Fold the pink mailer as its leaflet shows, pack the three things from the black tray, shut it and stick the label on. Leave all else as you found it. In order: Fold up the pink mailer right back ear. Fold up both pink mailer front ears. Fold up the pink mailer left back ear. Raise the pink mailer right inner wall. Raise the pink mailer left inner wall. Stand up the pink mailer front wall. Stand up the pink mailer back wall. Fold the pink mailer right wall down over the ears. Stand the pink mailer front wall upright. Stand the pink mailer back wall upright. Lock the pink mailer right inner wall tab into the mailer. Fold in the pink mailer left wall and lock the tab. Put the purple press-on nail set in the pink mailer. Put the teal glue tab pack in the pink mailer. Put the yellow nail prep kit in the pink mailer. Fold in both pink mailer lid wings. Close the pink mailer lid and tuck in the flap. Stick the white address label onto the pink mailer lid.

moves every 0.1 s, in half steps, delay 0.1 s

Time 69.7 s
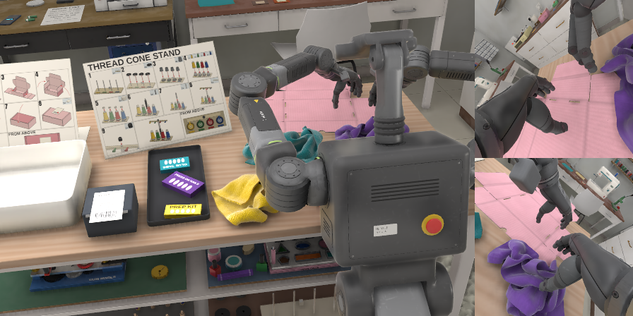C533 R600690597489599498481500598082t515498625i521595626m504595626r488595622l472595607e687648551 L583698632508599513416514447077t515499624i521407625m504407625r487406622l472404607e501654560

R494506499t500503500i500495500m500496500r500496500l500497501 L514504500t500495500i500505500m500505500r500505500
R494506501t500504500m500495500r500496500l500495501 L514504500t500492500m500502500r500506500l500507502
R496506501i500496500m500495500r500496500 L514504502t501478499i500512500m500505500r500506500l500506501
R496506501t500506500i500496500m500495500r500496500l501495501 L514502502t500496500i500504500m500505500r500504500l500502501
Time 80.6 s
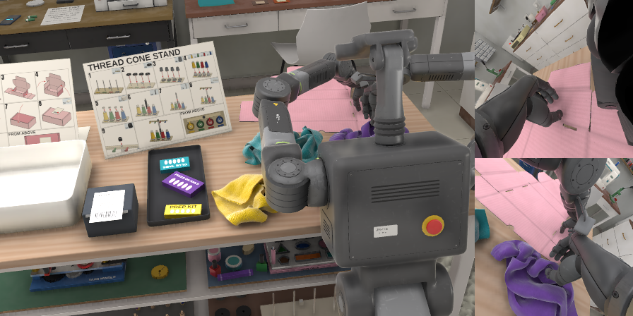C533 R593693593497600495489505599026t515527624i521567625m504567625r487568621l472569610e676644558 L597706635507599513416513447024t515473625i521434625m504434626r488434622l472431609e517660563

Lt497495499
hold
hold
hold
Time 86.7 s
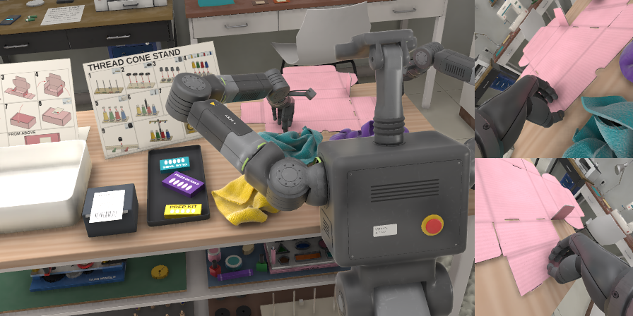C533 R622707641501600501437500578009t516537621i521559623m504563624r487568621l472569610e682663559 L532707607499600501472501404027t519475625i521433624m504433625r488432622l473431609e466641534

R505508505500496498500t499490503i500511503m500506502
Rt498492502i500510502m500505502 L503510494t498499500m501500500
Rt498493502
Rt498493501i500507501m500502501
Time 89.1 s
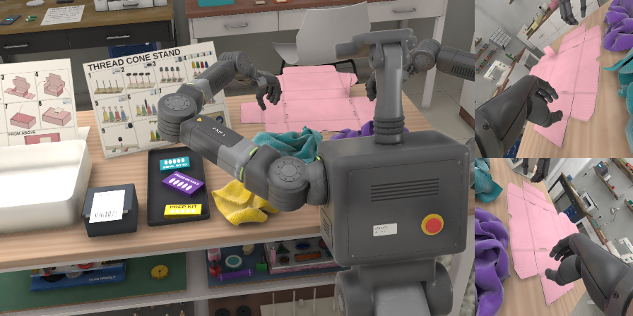C533 R605691618496598517422486561026t515526624i521567625m504567625r487568621l472569610e690657551 L518691618505598517421514440026t515474625i521433625m504432625r488432622l473431609e458652529

hold
Lt500501500i500498501m500501500
Lt500509501i499489502m501509494r500505497l500501500
Lt500522502i497475502m501519478r501519485l503513495
Lt500532500i495468499m502521463r502529464l506527480
Lt500530497i495473496m502512460r502521454l506529461
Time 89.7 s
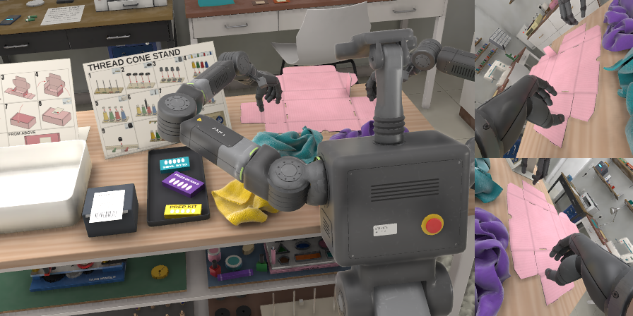C533 R605691618496599517422486561026t515526624i521567625m504567625r487568621l472569610e690657551 L518691618505598517421514440041t515488627i519415628m504447611r488445613l475438607e458652529

Lm502505476r501508462l504516460
Lm500501487r501500483l500503473
Lm500501494r500498494l500499487
Lr500499497
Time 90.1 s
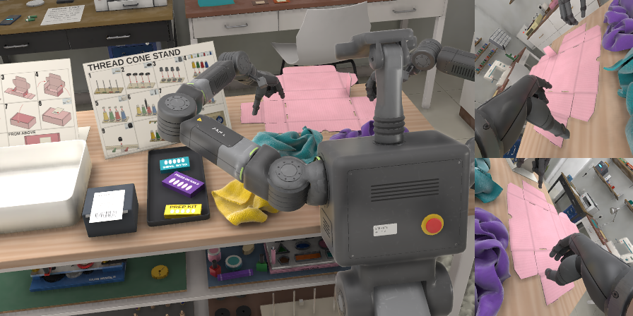C533 R605691618496599517422486561026t515526624i521567625m504567625r487568621l472569610e690657551 L518691618505598517421514440071t515512623i515395624m506456578r490460570l479461564e458652529

Rt500499500i500502501
Rt500491502i499511503m500491494r501495498l501499499 Lr500500498l500500499
Rt500478502i497525502m501481478r502479485l504487495
Rt500468499i495532498m502479463r502473467l506474480
Rt500470497i495527496m501488460r502479457l506472463
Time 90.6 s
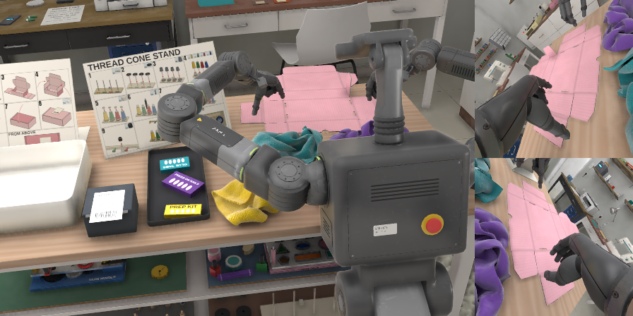C533 R605691618496599517422486561036t515517626i520579628m505557617r488561618l473566608e690657551 L518691618505598517421514440072t515512623i515394624m506456575r490460566l479461560e458652529

Ri498515496m501495475r501492465l504484458
Ri499506498m501498489r500499478l501496472
Rm500499494r500500490l500500487
Rr500500498l500500498
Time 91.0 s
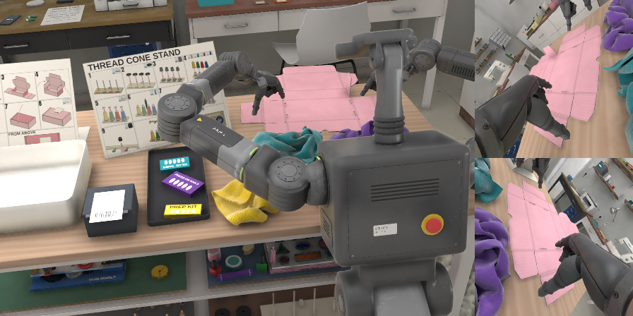C533 R605691618496599517422486561070t515488623i516603625m506544579r490540572l479539564e690657551 L518691618505598517421514440072t515512623i515394624m506456575r490460566l479461560e458652529

Rm500500497r500500498l500500498
hold
Rr500500498
R500506498t500509501i499496501r500501499 L500506498t500496501i500504501
R500516498t500515501i499490501 L498516500t500490502i500509502
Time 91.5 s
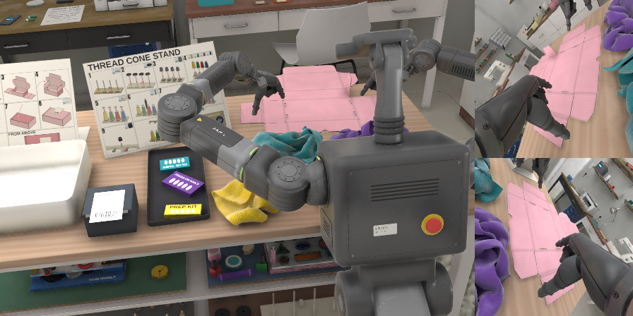C533 R605691618496598517422486561071t515488623i516605624m506544574r490540567l478539560e690657551 L518691618505598517421514440072t515512623i515394624m506456575r490460566l479461560e458652529

R502524498t501515499i500488501 L498524500t500487501i500512501
R502528498t500512494i500490499 L496528499t500487499i499514496
R504528499t500511487i500490491 L498528498t500490494i500512492
R503528496t500511485i500488484 L498528498t500490488i500512485
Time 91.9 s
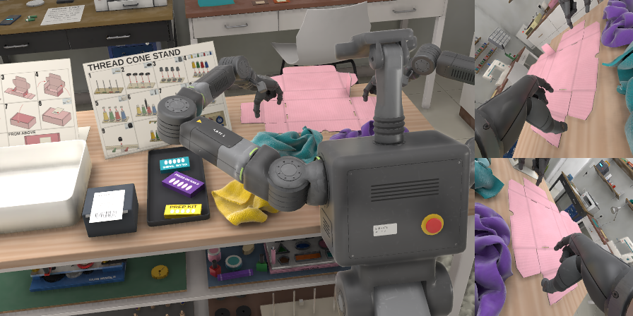C533 R605696618496599517422486561045t515506621i515590625m506543574r490540566l478539560e690659551 L517696618505598517421514440049t515497624i515411623m506456575r490460566l479461560e457654529

R503528496t500505491i501490484 L498526498t501489484i501508488
R500526498t501504494i500497492 L498526498t500494491i500503493
R502526498t500501499i500501501 L499526496t500496494i500501497
R500526498t500506498i500496501m500500498r500500498l500500498 L500526498t499496499i500503500m500500499r500500499l500500499
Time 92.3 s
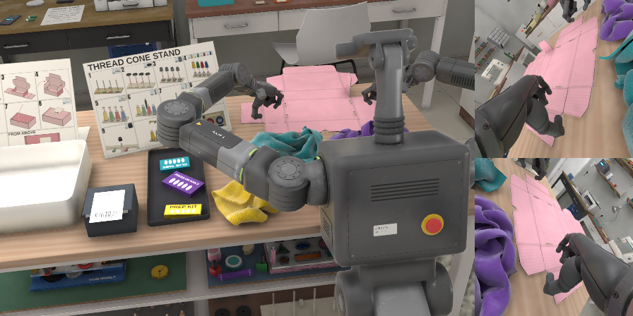C533 R606701618496599517422486561031t516515608i516579609m506543574r490540566l478539560e691661550 L517701618505598517421514440033t516486610i516421610m506456575r490460566l479461560e457656529

R502524498t500500501i500499499m500500499r500499500l501500500 L500526498t500500499i500501498r500501500
R502524498t500504500i501495498m500500499r500500499l501500499 L500526498t500498499i500502499r500500499
R502526498t500506499i501493497m500500497r500500497l501500497 L498524498t501494498i501506498m500500498r500500498l500500498
R500526498t501509498i502490497r500500497l501500497 L498524498t500500499i500500499m500500501r500499500l500500501e503498505
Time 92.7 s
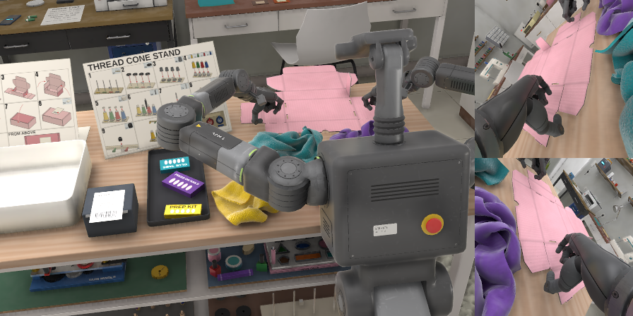C533 R606706618496599517422486561027t516518608i516576609m506544573r490540565l479539559e691663550 L517706618505598517421514440029t515484608i516423608m506456574r490460566l478461559e456658530

R500520498t500497499i500503499m500500502r500500501l500500501 L498522498t500501499m500500501r500500501e503498505
R500512498i499507500r500500502l500500502 L500512498e503498505
Rr500500502 Le502500502
Rr500500501l500500501
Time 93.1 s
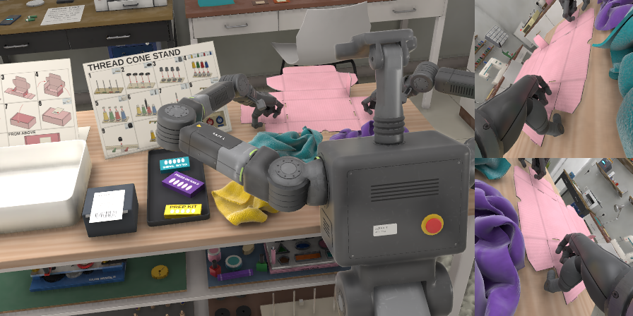C533 R606709618496599517422486561026t516518607i516576608m506543574r490540565l479539559e691665550 L517709618505598517421514440029t516483607i516423608m506456574r490460566l478461560e456659530

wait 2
R500502498
R498506498 L502504498
R496512497e495494503 L504512499
R492516497 L507516497
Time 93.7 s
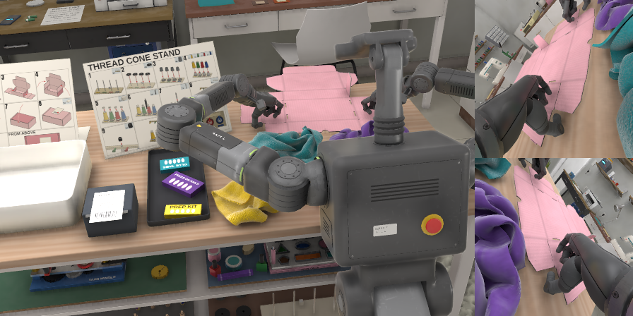C533 R606709618496599517422486561029t516517607i516578607m506544574r490540566l479539559e691665550 L517709618505598517421514440029t516484607i516423608m506456574r490460566l478461560e456659530

R490510498 L509512497
R488506498 L513506498
R488504498t501499500 L514502498
R490502498 L513500498
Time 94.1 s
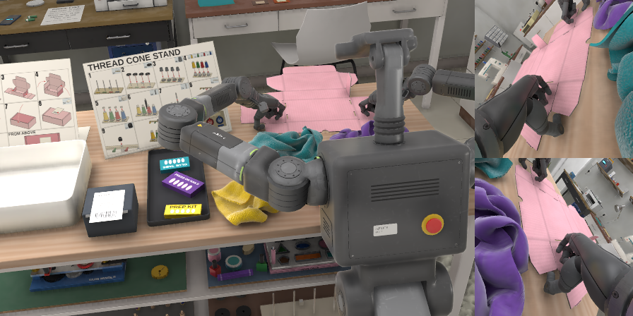C533 R604711618496598517422486561029t515517607i516578607m506544574r490540566l479539559e690664551 L519711618505598517421514440029t515484607i516423608m506456574r490460566l478461560e457659530

R494494499502500502500 L507494497502498498500t501500500
R498490502503498505500 L509490495
R507492507503494505500 L514490488502492498500t503499500
R514496513502490502500t503501499 L524494480500488498500t503499499
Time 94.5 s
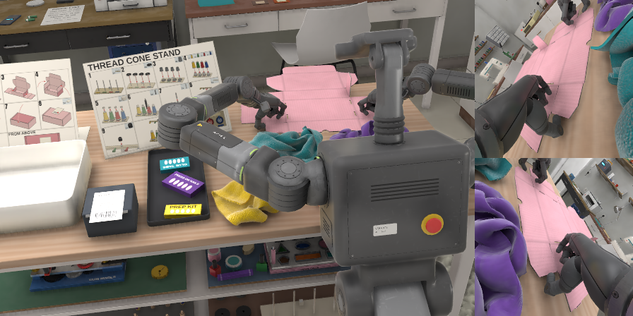C533 R603710618495598518422485560031t514515607i516578607m506544574r490540566l479539559e690664552 L520710618505598518422515439031t514485607i516423608m506456574r490460566l478461560e457659530

R517498519500486500500t503502499 L526498476500486498500t504498499
R517498519500486500500 L528500478500486500500
R515500519500486500500t503502499 L528500478500486500500
R515500519502486502500t504502499 L530500479500486500500t504498499
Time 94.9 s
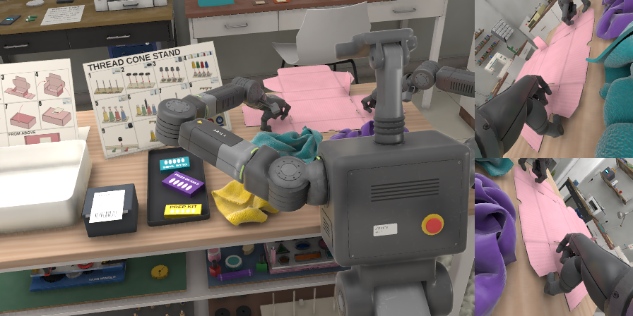C533 R607710622493598517417485553030t515515607i516578607m506544574r490540566l479539559e691666551 L524710614503598518428515432030t515485607i516423608m506456574r490460566l478461560e457655529

R513498518502486502500 L530498479500486498500
R509498516500488500500 L527498482500488498500t504498498
L518498489500492498500
R496498501t503502499
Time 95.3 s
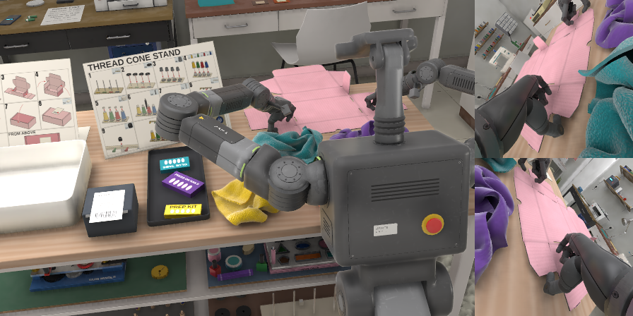C533 R611710626492598516412485546030t515515607i516578607m506544574r490540566l479539559e690668552 L528710611502598518434515427030t515485607i516423608m506456574r490460566l478461560e458651529

Lt504498498
L507500497t505498498
Rt504503498 Le506486503
R492500497502500502500e497492504 L509506497500500500500
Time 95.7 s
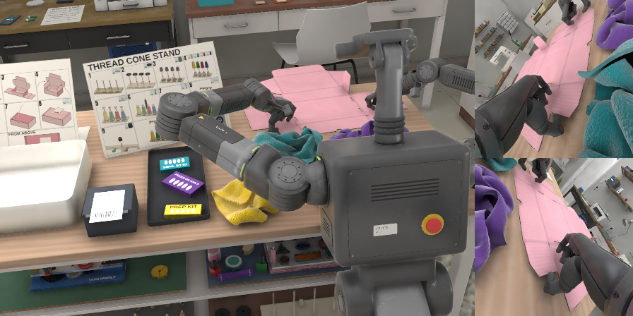C533 R611710626492598516412485546030t515515607i516578607m506544574r490540566l479539559e690668552 L528710611502598518434515426029t515484607i516423608m506456574r490460566l478461560e458651529

R492498497 L508510499498500502500
R489482494501500504500 L510510500
R483464493503502507500 L508504499
R475452492503502507500
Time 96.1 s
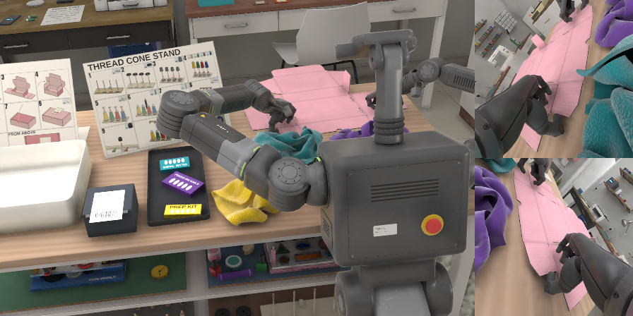C533 R611708626490598517412483545029t515516607i516578607m506544574r490540566l479539559e690667552 L528711611501598517434514426029t516484607i516423608m506456574r490460566l478461560e459650529

R467452490
R461460489
R455466488t505501499
R451472488501500504500t505500499
